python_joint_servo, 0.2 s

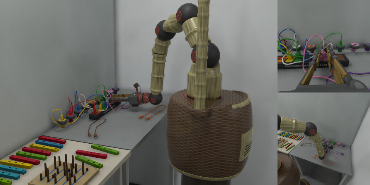R joints 32 41 62 68 137 76 5, 698 -198 58, 98 17 -13, 17 -99 1, 23. Torso joints 291. Base. Camera -596 1581 734, 51 -81 -28, -85 -53 0
arm.servo_j([0.553, 0.716, 1.082, 1.183, 2.399, 1.320, 0.095])
arm.gripper.move(0.023)
torso.move(0.291)
base.move(0.000, 0.000, 0.000)

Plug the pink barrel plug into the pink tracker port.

arm.servo_j([0.554, 0.713, 1.084, 1.187, 2.398, 1.320, 0.093])
arm.gripper.move(0.031)
